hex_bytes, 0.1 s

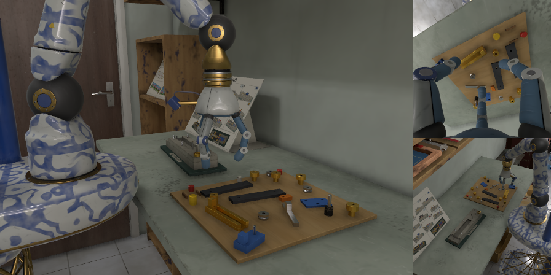R 22 209 686, 0 100 -1, 47 1 88, 76, tips 0 -52 147, 38 21 147, -38 21 147. Base. Camera 351, 0 24 97, 100 1 0

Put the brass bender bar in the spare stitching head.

8067FF85380880489A98B80081F8007DC7EA8008257EA800800800800
